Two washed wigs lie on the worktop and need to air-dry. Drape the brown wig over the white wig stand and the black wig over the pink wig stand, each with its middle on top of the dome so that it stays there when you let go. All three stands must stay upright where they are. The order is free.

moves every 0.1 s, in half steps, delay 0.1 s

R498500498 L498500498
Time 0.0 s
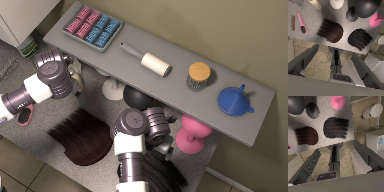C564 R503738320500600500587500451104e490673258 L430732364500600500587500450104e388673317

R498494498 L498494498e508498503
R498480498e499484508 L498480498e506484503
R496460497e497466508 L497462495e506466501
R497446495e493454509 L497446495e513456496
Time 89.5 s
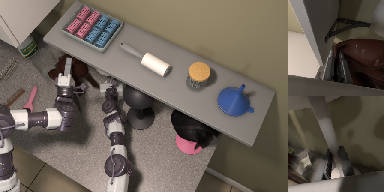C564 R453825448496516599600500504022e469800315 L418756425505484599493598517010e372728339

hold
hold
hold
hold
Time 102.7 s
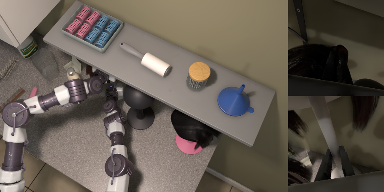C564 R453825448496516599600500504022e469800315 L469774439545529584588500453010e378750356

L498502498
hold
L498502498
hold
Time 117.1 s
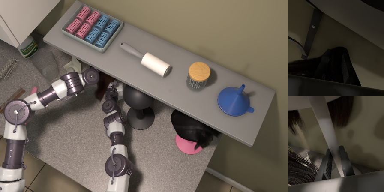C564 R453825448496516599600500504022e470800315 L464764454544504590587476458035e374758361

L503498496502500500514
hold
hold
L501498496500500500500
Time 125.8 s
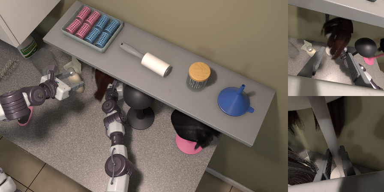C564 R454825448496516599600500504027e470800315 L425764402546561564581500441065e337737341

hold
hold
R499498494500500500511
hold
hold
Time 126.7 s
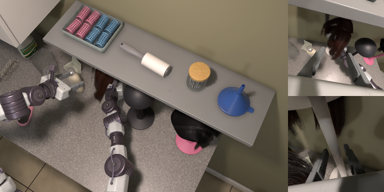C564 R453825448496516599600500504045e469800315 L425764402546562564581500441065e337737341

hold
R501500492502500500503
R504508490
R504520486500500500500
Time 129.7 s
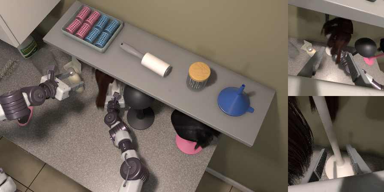C564 R455837437495517598600500505058e486801312 L425764402546561564581500441065e337737341

R503502470500498502500
R501502470
R502502472e517494493
R501500480
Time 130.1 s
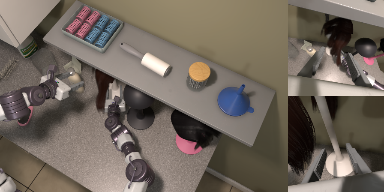C564 R455838431494518598600500506058e491800310 L425764402546561564581500441065e337737341

hold
hold
hold
hold
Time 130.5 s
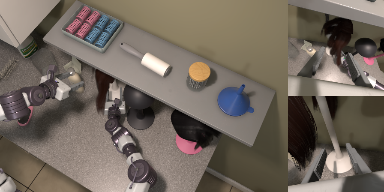C564 R455838429494518598600501506058e493798309 L425764402546561564581500441065e337737341

R501498496
R500500498
hold
hold
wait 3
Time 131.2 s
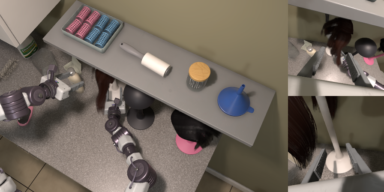C564 R455839429494518598600500506058e493799309 L425764402546561564581500441065e337737341

hold
R501498482
R501498468
R503496458498498500500
R505496456
R503498456e524484490
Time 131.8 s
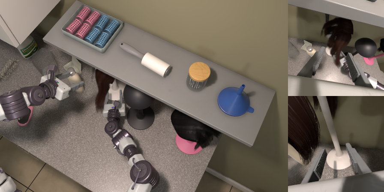C564 R455839425494518598600500506058e496798307 L425764402546561564581500441065e337737341

R501500458498500498500e520486489
R501498458e520486487
R503498458498498500500
R503500456498498500500
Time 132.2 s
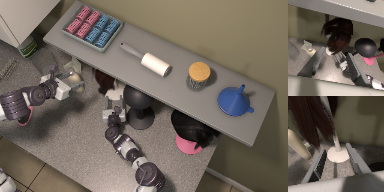C564 R456838418493519598600500507058e502794305 L425764402546561564581500441065e337737341

R503498454
R501494439496498499500e534484479
R504488426492498501500e539472472
R504482412488498500500e548462463
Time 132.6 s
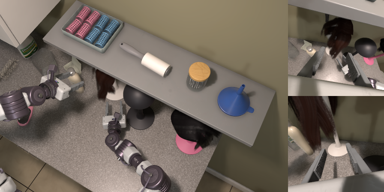C564 R456839408492521597600499508058e507792301 L425764402546562564581500441065e337737341

R503482403488498498507e547464461
R504480399486498498500e543462460
R506480400486498498525e539454458
R506478400484498499500e531446460
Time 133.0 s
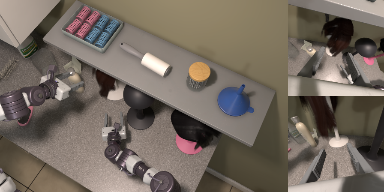C564 R457836391491529595600499509065e516785294 L425764402546561564581500441065e337737341

R506476400482498499535
R505474402482498499500
R506476408482498497500 L501498496
R504484436
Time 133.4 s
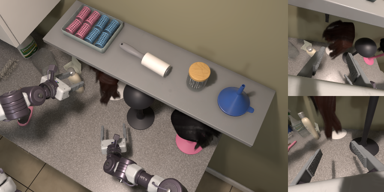C564 R458831373490538592599500511095e521774286 L425764402546562564581500441065e337737341

R503492468
hold
R502500500498502500500
hold
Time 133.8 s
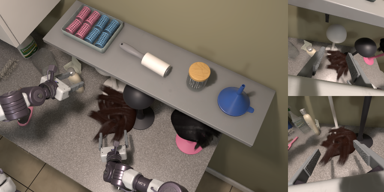C564 R458830364490543590599499512104e521767284 L425764402546561564581500441065e337737341

hold
hold
hold
R499498496
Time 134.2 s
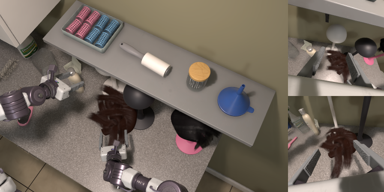C564 R458830365491544589599499511104e520766285 L425764402546561564581500441065e337737341

R497498495
hold
hold
hold
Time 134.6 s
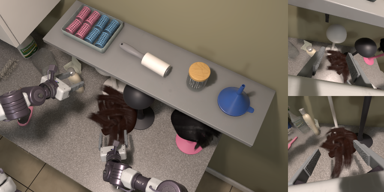C564 R458830365490544589599499511104e519765285 L425764402546562564581500441065e337737341

hold
R523482467494488499500e543492444 L511534483500502502512
R545464434488478498500e578486389 L521568469497504504524
R563448411486472496500 L529596456495506505500
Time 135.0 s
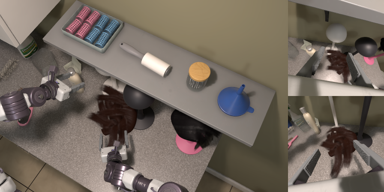C564 R458829364489545589599499513104e521765283 L425766402547562564581500441066e337737341

R562446404486470496500 L534592453495506505527e513520522
R561448406485470496500 L533592461495506503500e519520523
R559448408485470496500 L534594467495506503513e527520524
R559450410483470495500 L541594472493508503500e540522531
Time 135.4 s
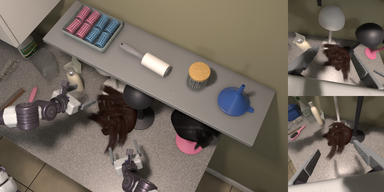C564 R472819345473554579594499533104e536762254 L432786393547565560578501438103e338741345

R554454415484472498500 L548592477495508505500
R538466441488480498500 L559590483495508505500
L565590488495508503500
L570588491495510503500
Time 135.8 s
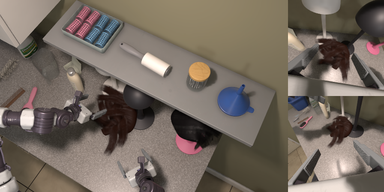C564 R480812332463561570588500547104e541763230 L440801390547568556576501435104e347745351

L568588494495510503500e574536532
L568586494495508503500e577536528
L567580496496506501500e573540526
R499498496 L561570501498506502500e565542522
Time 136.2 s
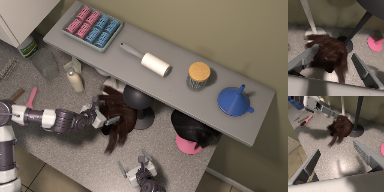C564 R481811331462562569588500548104e541763229 L456821389549571550572500430104e361751357

L551562510
L544556517
L538550518
L524532512
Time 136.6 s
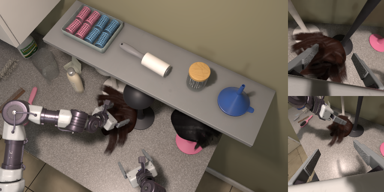C564 R481811331462562569588500548104e541763229 L465831390549572549570501429104e372759361

hold
hold
hold
hold
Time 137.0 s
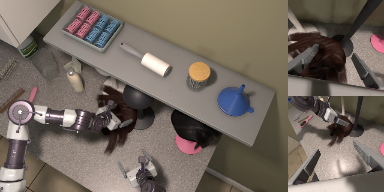C564 R481811331462562569588500548104e541763229 L468836392549572549570501429104e376762362

hold
hold
R498500502 L495500503
R498500502 L495500503
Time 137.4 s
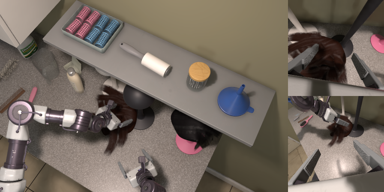C564 R481811331462562569588500548104e541763229 L468836392549572549570501429104e376762362

hold
hold
hold
L498518498
L501538496
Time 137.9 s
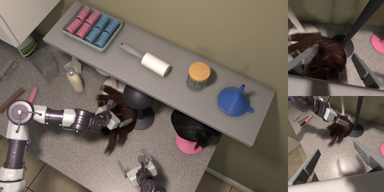C564 R481812332462562569588500548104e541763229 L468836393549572549570500429104e375763362

L501556496e513534510
L503554496e513532508
L503554496500500498500e511538510
L503548496500500498485e509538509
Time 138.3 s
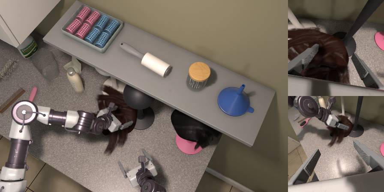C564 R481812332462562569588500548104e541763229 L469843393549572549570501429104e377768364

L500536498e507530507
L502518500500500500471e506516503
L502506502e506508501
L502504500500500500490e506506501
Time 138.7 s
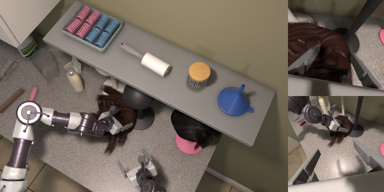C564 R481812332462562569588500548104e541763229 L469852393550572549570500429090e378773365

L502504500500500500490e504506501
L502504500500500500490e504506501
L502504502500500500490e504508501
L502504502500500498490e504506501
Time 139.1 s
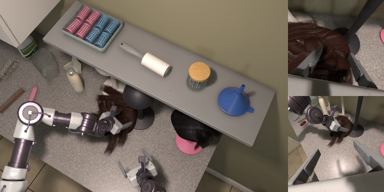C564 R481812331462562569588500548104e541763229 L470853393549572549570500429078e379773365

L502504502500500498490e504506501
L502502502500500500490e504506501
L502502502500500500490e504506501
L500502502500500500490e504506501
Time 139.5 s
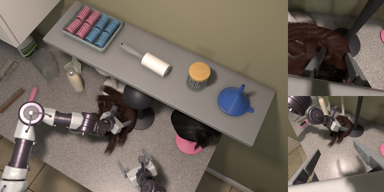C564 R481811332462562569588500548104e541763229 L471854394550572549570500429059e380774365

L498502500500500500490
L498500500500500500490
L498498498500500500490
L498498500500500500490
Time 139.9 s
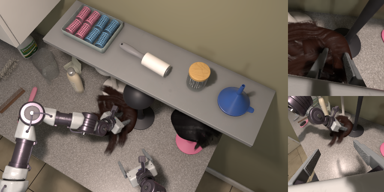C564 R481812332462562569588500548104e541763229 L471854394549572549570500429042e380774365

L498498498500500500490
L498498500500500500490
L498498498500500500490
L496498499500500500490
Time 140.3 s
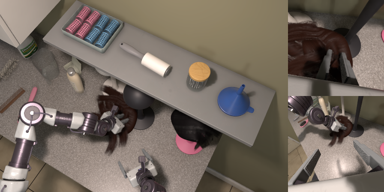C564 R481812332462562569588500548104e541763229 L471854394549572549570501429023e380774365

L496498497498500498491
L496498499500500498493
L498500498500500500495
hold
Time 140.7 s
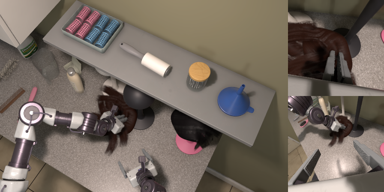C564 R481812332462562569588500548104e541763229 L471854394550572549570500429008e380774365

hold
hold
hold
hold
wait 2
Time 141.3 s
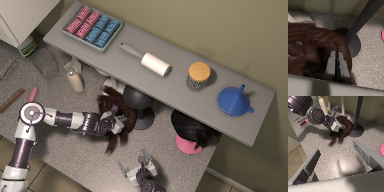C564 R481812332462562569588500548104e541763229 L471854394549572549570500429007e380774365

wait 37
L485486492
L475474482
L464464474500502500500
L458466471498504500500
L448466468498506502500
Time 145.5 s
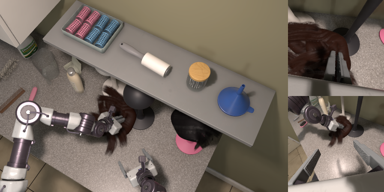C564 R481812332462562569588501548104e541763229 L469852392549572549570500429007e377772365

L441470464495508505500e446468494
L436470459495512507500
L434470459495512507500
L432470457495512507500
